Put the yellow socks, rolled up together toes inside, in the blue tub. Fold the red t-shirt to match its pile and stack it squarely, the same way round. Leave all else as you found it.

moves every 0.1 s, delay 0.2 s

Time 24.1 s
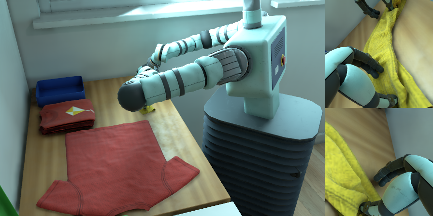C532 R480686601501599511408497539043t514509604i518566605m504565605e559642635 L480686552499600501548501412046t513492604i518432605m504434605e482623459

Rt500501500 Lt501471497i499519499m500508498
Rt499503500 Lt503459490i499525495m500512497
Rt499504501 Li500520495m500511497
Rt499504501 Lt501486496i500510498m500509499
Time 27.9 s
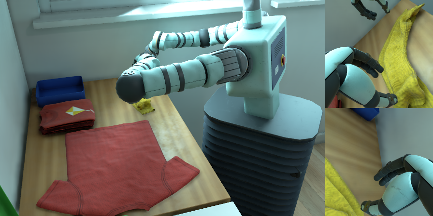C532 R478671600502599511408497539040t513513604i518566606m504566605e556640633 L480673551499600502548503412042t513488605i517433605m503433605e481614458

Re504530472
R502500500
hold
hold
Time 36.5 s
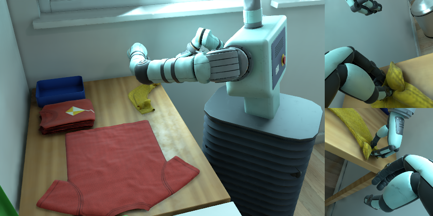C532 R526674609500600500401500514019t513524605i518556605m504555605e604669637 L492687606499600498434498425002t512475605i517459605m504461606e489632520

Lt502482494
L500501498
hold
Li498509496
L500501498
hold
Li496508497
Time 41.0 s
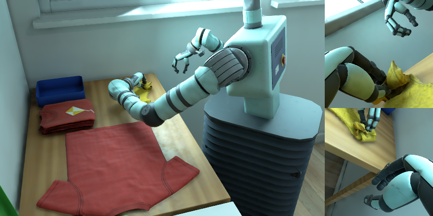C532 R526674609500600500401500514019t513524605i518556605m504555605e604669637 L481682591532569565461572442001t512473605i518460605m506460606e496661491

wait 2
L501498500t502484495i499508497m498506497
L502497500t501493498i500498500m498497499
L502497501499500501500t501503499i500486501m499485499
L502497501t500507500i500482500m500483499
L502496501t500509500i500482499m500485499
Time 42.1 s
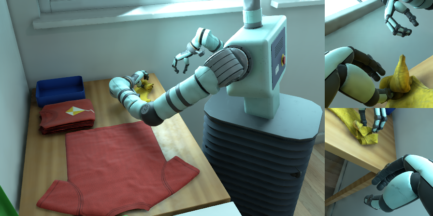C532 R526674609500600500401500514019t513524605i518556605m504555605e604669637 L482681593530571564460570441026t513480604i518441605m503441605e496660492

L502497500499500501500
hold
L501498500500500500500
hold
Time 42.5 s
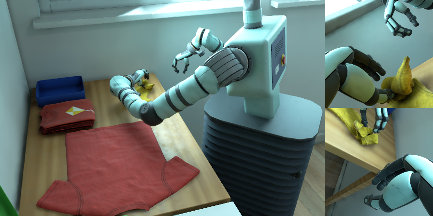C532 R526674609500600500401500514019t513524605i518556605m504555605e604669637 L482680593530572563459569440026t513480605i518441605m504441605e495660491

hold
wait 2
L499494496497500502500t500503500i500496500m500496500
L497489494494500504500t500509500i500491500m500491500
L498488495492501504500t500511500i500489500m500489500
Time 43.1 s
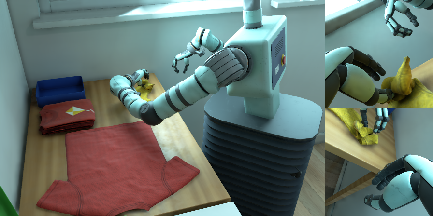C532 R526674609500600500401500514019t513524605i518556605m504555605e604669637 L482680593530572563460569440026t513480605i518441605m504441605e495660492

L499488497491501504500
L500489499491501505500
L501490500491501506500
L502491501490501506500i500499500
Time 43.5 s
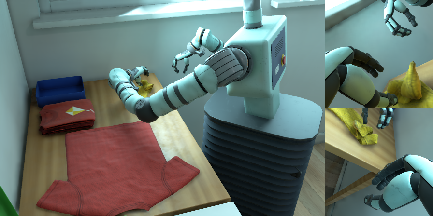C532 R526674609500600500401500514019t513524605i518556605m504555605e604669637 L481676591526580554455560433046t513490605i518431605m503431605e491654489

L502491501489501506500
L502491502488501506500
L502491503488501507500
L504492504488502507500
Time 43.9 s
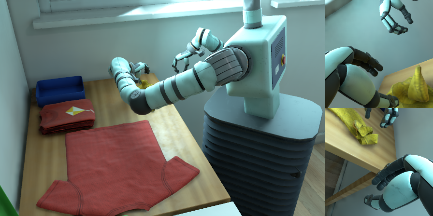C532 R526674609500600500401500514019t513524605i518556605m504555605e604669637 L481672592518590539449542425049t513492605i518430605m503430605e485643492

L505492504487502507500
L505493505487501507500e493473519
L505493506486501508500e496473522
L506494507485501509500e499475526
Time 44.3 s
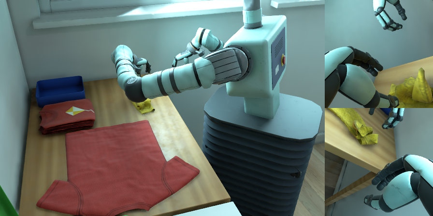C532 R526674609500600500401500514019t513524605i518556605m504555605e604669637 L482670593510597522444524421049t513492605i518430605m503430605e482636496

L506495508485501509500
L507495510485501509500
L507495510485501509500
L505497506491500506500
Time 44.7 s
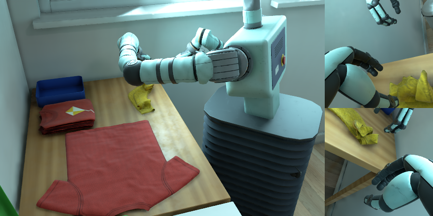C532 R526674609500600500401500514019t513524605i518556605m504555605e604669637 L483668596496600497442496419049t513492605i518430605m503430605e482622510

L503498501
hold
hold
L503500500494503505500t500503500i500497500m500497500
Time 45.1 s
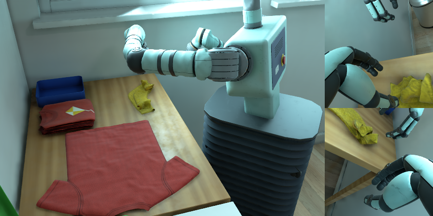C532 R526674609500600500401500514019t513524605i518556605m504555605e604669637 L485668598489598486442482420049t513492605i518429605m503430605e483618515

L506502502488505509500t500504500i500496500m500496500
L508503503487505511500m500496500
L507504502488504511500
L505505500489504509500
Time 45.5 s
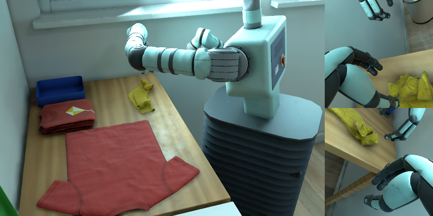C532 R526674609500600500401500514019t513524605i518556605m504555605e604669637 L486669599480595476441469426055t513494605i518427605m503427605e487615523

L504506500490504508500
L503507500492503507500
L503508499494502506500
L503507499497501504500
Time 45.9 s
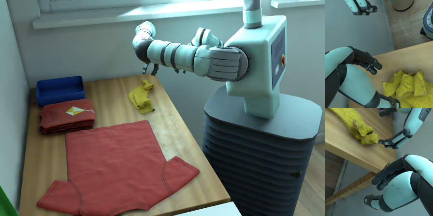C532 R526674609500600500401500514019t513524605i518556605m504555605e604669637 L487671599467587463442451435057t513495605i518426605m503426605e491613529

L501508498498501503500
L500511497
L499513497
L499512497
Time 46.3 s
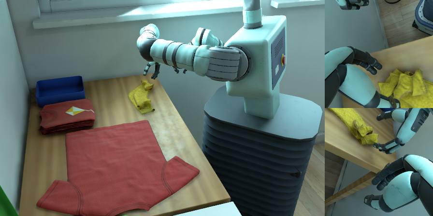C532 R526674609500600500401500514019t513524605i518556605m504555605e604669637 L488676599461582458444442440057t513495605i518426605m503425605e494616533

L498509496
L497503494
L496499493
L496496493
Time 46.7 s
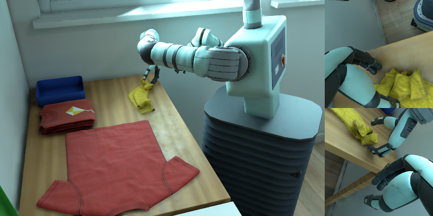C532 R526674609500600500401500514019t513524605i518556605m504555605e604669637 L487681598461582458444442440057t513495605i518426605m503425605e494618533

L496494493
L495493493
L495493493
L495493492
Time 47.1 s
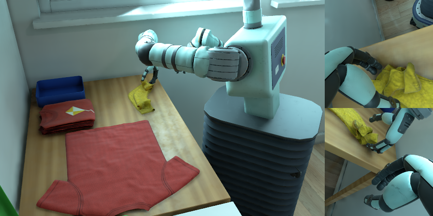C532 R526674609500600500401500514019t513524605i518556605m504555605e604669637 L485680595461582458444443440057t513495605i518426605m503425605e491617530

L494494491
L493495490501500499500
L491497488502500498500
L489498486504500496500e490500484
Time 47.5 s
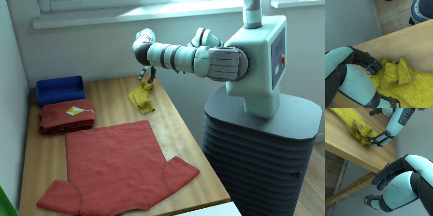C532 R526674609500600500401500514019t513524605i518556605m504555605e604669637 L482678593460582458444443440057t513495605i518426605m503425605e490616527

L488498486505500495500
L492498491
L498498496501500499500
L501498499
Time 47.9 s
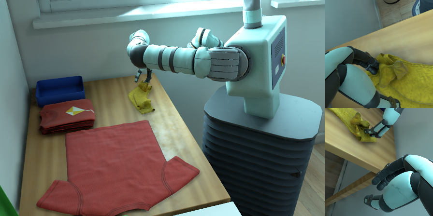C532 R526674609500600500401500514019t513524605i518556605m504555605e604669637 L478678588465586463441449437057t513495605i518426605m503425605e485616520

hold
hold
hold
hold
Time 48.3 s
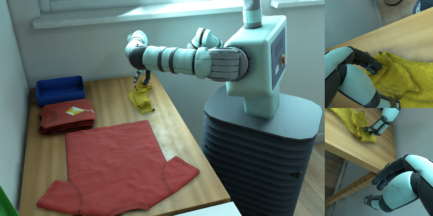C532 R526674609500600500401500514019t513524605i518556605m504555605e604669637 L477678587466587464441450437057t513495605i518426605m503425605e485616519

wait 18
L497499496502500499500i500502500m500502500
L493500494503500498500t500494500i500508500m500508500
L491501493503500497500t500490500i500512500m500512500
L492501493503500497500t500490500i500511500m500512500
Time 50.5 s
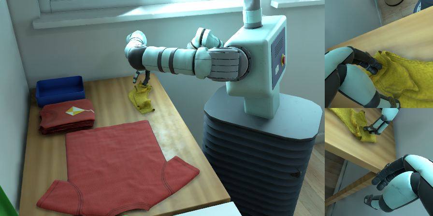C532 R526674609500600500401500514019t513524605i518556605m504555605e604669637 L476678586467588465440452436056t513495605i518427605m503426605e484617518

L494501494504500497500t500491500i500505500m500505500
L495501495504500497500t500497500i500503500m500503500
L495502495503500497500t500497500
L496501496503500497500t500498499i500503500m500502500
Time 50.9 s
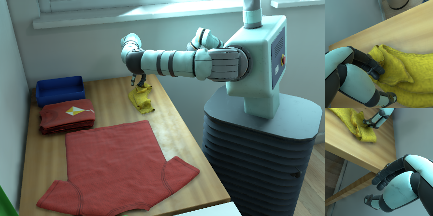C532 R526674609500600500401500514019t513524605i518556605m504555605e604669637 L473679584471591470438458434034t513485605i518438605m503438605e483619514

L498500497t500492498i500507499m500504499
L500499498t500499500i500501500m500501500
Li500498500m500499500
hold
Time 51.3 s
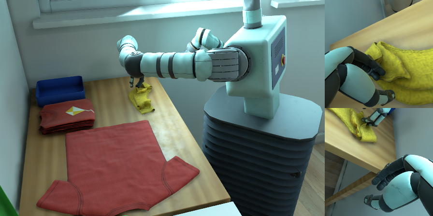C532 R526674609500600500401500514019t513524605i518556605m504555605e604669637 L471680583474593473437462433025t513479604i518443605m503441605e482621511

Lt500501500i500498500
hold
L501496499503499497500t500505500i500495500m500495500
L502492499508498492500t500511500i500489500m500489500
L503490499511498490500t500516500i500484500m500485500
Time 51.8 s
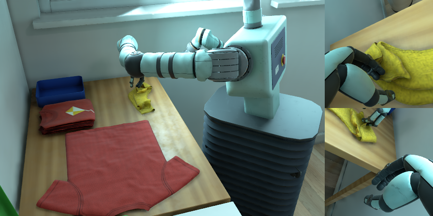C532 R526674609500600500401500514019t513524605i518556605m504555605e604669637 L471680583474593473436463432030t513482604i518439605m503439605e482621510

L503490499512498490500t500517500i500484500m500484500
L503491499511498490500i500489500
L503494499511498490500
L504496500511497491500
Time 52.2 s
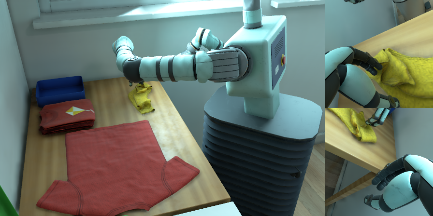C532 R526674609500600500401500514019t513524605i518556605m504555605e604669637 L472677584487598486435481427059t512496605i518424606m503425605e480623505

L504498501511497491500m500499500
L505499502511497490500
L505500502511497491500
L505500502511497492500
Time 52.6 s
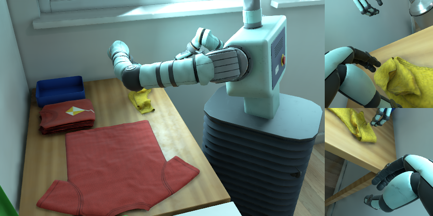C532 R526674609500600500401500514019t513524605i518556605m504555605e604669637 L474675585501600502437503423072t512503605i518419605m503419605e480629499

L504500503510496492500
L504501503509497493500
L504501503506498496500
L504502502503499498500
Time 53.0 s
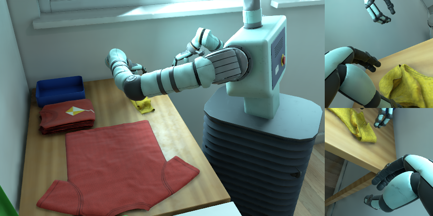C532 R526674609500600500401500514019t513524605i518556605m504555605e604669637 L476676587514597519442524422072t512503605i518419605m503419605e482636495

L503503502
L502505501
L502506501
L502506501
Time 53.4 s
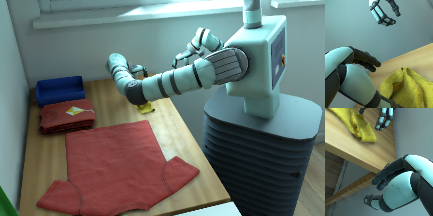C532 R526674609500600500401500514019t513524605i518556605m504555605e604669637 L478678589518595525445531422072t512503605i518419605m503419605e483640494

L502505501
L503502501
L503500503
L504499504
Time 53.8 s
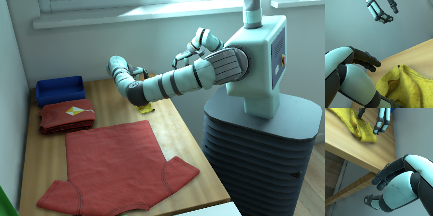C532 R526674609500600500401500514019t513524605i518556605m504555605e604669637 L478681589518595525445531422072t512503605i518419605m503419605e484641495

L505499505
L507499507
L508498508e501498508
L508498509e501498509
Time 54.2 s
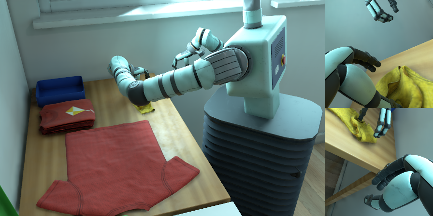C532 R526674609500600500401500514019t513524605i518556605m504555605e604669637 L479681591518595525445530422072t512503605i518419605m503419605e485642497

L508498510e502499510
L507498508
hold
hold
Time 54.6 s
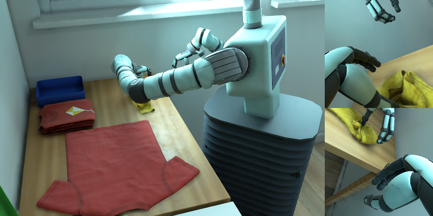C532 R526674609500600500401500514019t513524605i518556605m504555605e604669637 L483681596518595525445530422072t512503605i518419605m503419605e485641500

hold
hold
L500494498498499502500t500495500i500505500m500506500
L499490498494498504500t500489500i500511500m500511500
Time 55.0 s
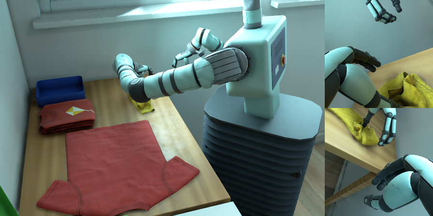C532 R526674609500600500401500514019t513524605i518556605m504555605e604669637 L483681597518595525445530422072t512503605i518419605m503419605e485641501

L500492499491498506500t500489500i500511500m500512500
L502495501490499507500t500491500i500509500m500505500
L504497503489499508500t500497500m500505500
L504498504488499509500t500497500
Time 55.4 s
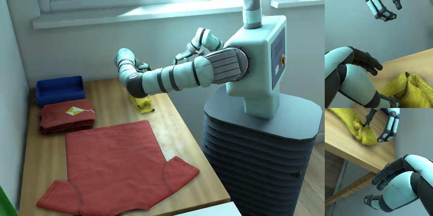C532 R526674609500600500401500514019t513524605i518556605m504555605e604669637 L483679596511598515445519419052t513493605i518429606m503429605e483636502

L504498505487500509500t500497500i500502500
L504497506486500509500t500499500i500501500m500501500
L505497505487499509500t500497500i500503500m500502500
L505498505488500509500t500500499i500499500m500500499
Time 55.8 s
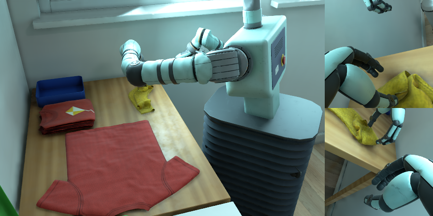C532 R526674609500600500401500514019t513524605i518556605m504555605e604669637 L484679598498600496445496417044t513489605i518433606m503432605e483628509

L504498504488500508500i500499500m500499500
L502498503489500508500t500501500m500499500
L502500502491500507500
L502502501491500506500
